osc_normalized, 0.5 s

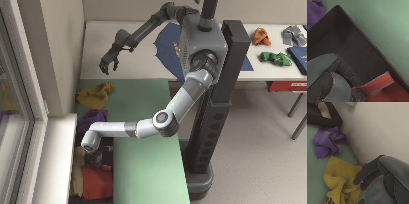R 499 -215 935, 0 1 -100, 82 58 1, 40, tips 17 18 123, 26 75 125, 6 75 125, -15 75 121. L 559 383 815, 0 46 -89, 0 89 46, 0, tips 16 -39 123, 24 -53 124, 6 -54 125, -13 -55 122. Base. Camera 455 1203 2133, -12 -69 -72, -99 9 8

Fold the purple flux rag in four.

[0.000, 0.000, 0.000, 0.000, 0.000, 0.000, 0.16, 0.000, 0.000, 0.000, 0.000, 0.000, 0.000, 0.000, 0.000, 0.000, 0.000, 0.000, 0.000, -0.003, -0.008, -0.003, -0.084, 0.000, -0.014, -0.05, 0.000, 0.114, 0.004, 0.014, -0.106, -0.005, 0.000, -0.102, -0.007, -0.008, -0.080, -0.011, 0.000, 0.000, 0.000]
